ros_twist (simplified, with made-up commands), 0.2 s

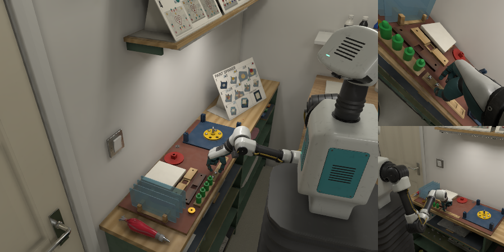R 383 -295 44, 0 0 -100, 100 7 0, 13, tips 15 27 124, 15 67 125, 7 44 74, -10 40 66, -21 39 60. Base. Camera 192 762 970, 24 -81 -54, -96 -28 -1

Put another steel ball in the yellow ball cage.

twist: {linear: {x: 0.002, y: 0.000, z: -0.037}, angular: {x: 0.00, y: 0.00, z: 0.00}}
gripper: {position: 0.013}
thumb: {thumb_x: 0.000, thumb_y: 0.000, thumb_z: 0.000}
index: {index_x: 0.000, index_y: 0.000, index_z: 0.000}
middle: {middle_x: 0.000, middle_y: 0.000, middle_z: 0.000}
ring: {ring_x: 0.000, ring_y: 0.000, ring_z: 0.000}
little: {little_x: 0.000, little_y: 0.000, little_z: 0.000}
cmd_vel: {linear: {x: 0.000, y: 0.000}, angular: {z: 0.00}}
